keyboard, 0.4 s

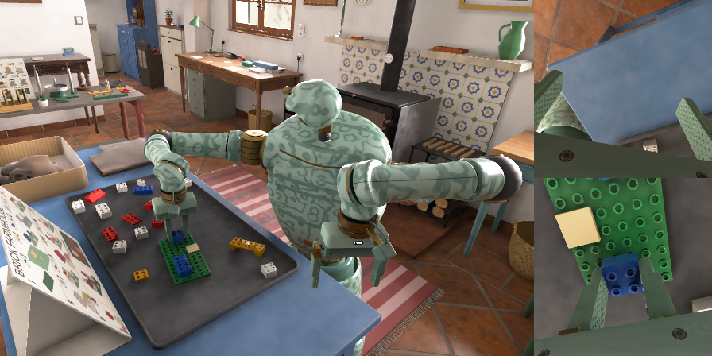R -232 618 824, 0 100 0, -89 0 -45, 30. L 172 481 516, -1 100 -1, -100 -1 -9, 110. Base. Camera 664, 2 46 89, 100 -4 0

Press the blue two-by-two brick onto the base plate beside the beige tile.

R> a1 f4 w2 x30
